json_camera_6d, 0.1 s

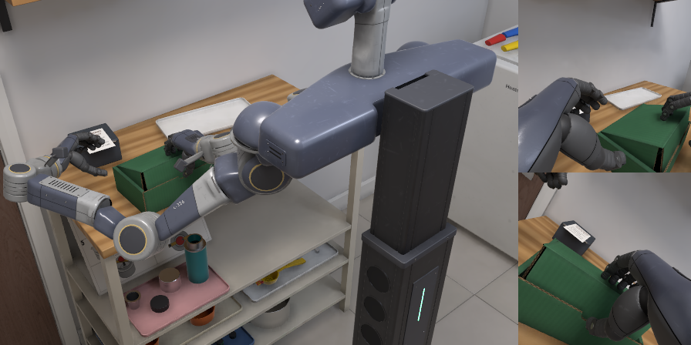R -209 -26 1562, -28 52 80, -58 -76 29, 60, tips 15 11 124, 21 86 125, 4 86 125, -12 84 122, -27 85 109. L -390 -38 1480, 66 22 72, 23 85 -47, 73, tips 15 -3 124, 21 -91 125, 4 -91 125, -13 -91 121, -27 -91 108. Base. Camera 994, -2 -82 -58
{"right": {"position": [-0.209, -0.026, 1.562], "rotation": [-0.763, 0.385, -0.519, -0.581, -0.760, 0.290], "gripper": 0.060, "thumb": [0.015, 0.011, 0.124], "index": [0.021, 0.086, 0.125], "middle": [0.004, 0.086, 0.125], "ring": [-0.012, 0.084, 0.122], "little": [-0.027, 0.085, 0.109]}, "left": {"position": [-0.390, -0.038, 1.480], "rotation": [0.713, -0.477, -0.514, 0.231, 0.852, -0.470], "gripper": 0.073, "thumb": [0.015, -0.003, 0.124], "index": [0.021, -0.091, 0.125], "middle": [0.004, -0.091, 0.125], "ring": [-0.013, -0.091, 0.121], "little": [-0.027, -0.091, 0.108]}, "base": [0.000, 0.000, 0.000]}

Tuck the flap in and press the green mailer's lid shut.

{"right": {"position": [-0.204, -0.011, 1.564], "rotation": [-0.763, 0.385, -0.519, -0.598, -0.725, 0.342], "gripper": 0.066, "thumb": [0.015, 0.007, 0.124], "index": [0.021, 0.088, 0.125], "middle": [0.004, 0.088, 0.125], "ring": [-0.012, 0.087, 0.122], "little": [-0.027, 0.089, 0.109]}, "left": {"position": [-0.390, -0.038, 1.480], "rotation": [0.713, -0.477, -0.514, 0.231, 0.852, -0.471], "gripper": 0.073, "thumb": [0.015, -0.003, 0.124], "index": [0.021, -0.090, 0.125], "middle": [0.004, -0.091, 0.125], "ring": [-0.013, -0.091, 0.121], "little": [-0.027, -0.092, 0.108]}, "base": [0.000, 0.000, 0.000]}
